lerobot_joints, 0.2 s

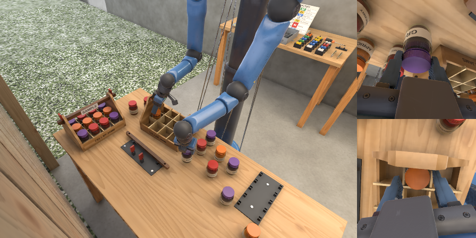R joints -16 -9 106 -20 -95 82, 398 -203 941, 12 -31 -94, -93 -36 0, 56. L joints -8 22 67 10 -106 30, 491 126 933, -31 -12 -94, 35 -94 0, 49. Torso joints 845. Base. Camera 996 539 1759, -53 -50 -69, -69 72 1
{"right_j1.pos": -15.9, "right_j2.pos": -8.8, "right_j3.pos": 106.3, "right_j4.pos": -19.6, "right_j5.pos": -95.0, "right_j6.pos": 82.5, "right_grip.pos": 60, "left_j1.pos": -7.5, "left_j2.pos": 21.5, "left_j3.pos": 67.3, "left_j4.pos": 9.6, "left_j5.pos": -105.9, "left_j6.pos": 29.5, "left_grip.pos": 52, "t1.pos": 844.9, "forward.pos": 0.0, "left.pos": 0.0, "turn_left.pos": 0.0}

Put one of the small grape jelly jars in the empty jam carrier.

{"right_j1.pos": -15.9, "right_j2.pos": -9.0, "right_j3.pos": 113.7, "right_j4.pos": -18.5, "right_j5.pos": -102.0, "right_j6.pos": 78.8, "right_grip.pos": 71, "left_j1.pos": -10.2, "left_j2.pos": 21.5, "left_j3.pos": 74.4, "left_j4.pos": 12.1, "left_j5.pos": -110.2, "left_j6.pos": 40.7, "left_grip.pos": 40, "t1.pos": 845.1, "forward.pos": -0.1, "left.pos": 0.0, "turn_left.pos": 0.0}
